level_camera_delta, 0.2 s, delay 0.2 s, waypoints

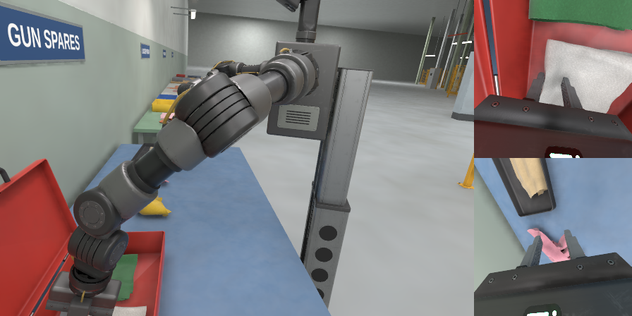R -309 414 1336, -42 91 -2, 90 42 5, 44. L -273 517 423, -27 96 -4, 95 28 16, 35. Base. Camera 1351, 2 32 95, 100 -7 0

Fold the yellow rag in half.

R500500500500500499500 L495472499499500499509 B500500500
